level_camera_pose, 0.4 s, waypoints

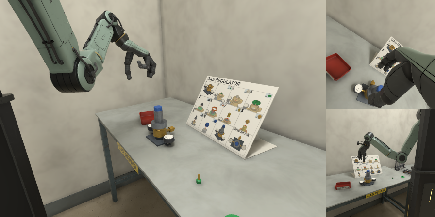R -119 122 911, 0 100 0, 92 0 40, 81, tips 20 5 149, 31 104 150, 8 107 150, -14 49 80. Base. Camera 1235, -2 31 95, 100 6 0
R470530478500600500592500540081t500500500i500500500m500500500r500500500 B500500500

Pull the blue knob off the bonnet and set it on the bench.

R481534469500600500571500570059t500510500i500490500m500489500
